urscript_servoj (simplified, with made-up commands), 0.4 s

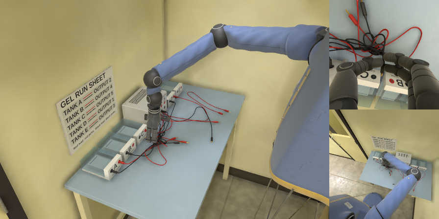R joints 80 28 -103 92 -70 -13 44, 777 -91 74, 6 2 -100, -34 94 0, 0, tips 0 -14 159, 15 7 159, -15 11 160. Torso joints 908. Base. Camera 136 843 1016, 43 -71 -55, -86 -51 -2
servoj([1.3933, 0.4826, -1.7953, 1.6084, -1.2204, -0.2215, 0.7666])
rq_move(255)
set_thumb([0.000, -0.014, 0.159])
set_index([0.015, 0.007, 0.159])
set_middle([-0.015, 0.011, 0.160])
set_torso([0.908])
set_base([0.000, 0.000, 0.0000])

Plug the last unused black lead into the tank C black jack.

servoj([1.3519, 0.4586, -1.7801, 1.5007, -1.1973, -0.2357, 0.8586])
set_thumb([0.000, -0.008, 0.156])
set_index([0.015, 0.006, 0.158])
set_middle([-0.015, 0.005, 0.158])
set_base([0.000, 0.000, -0.0002])
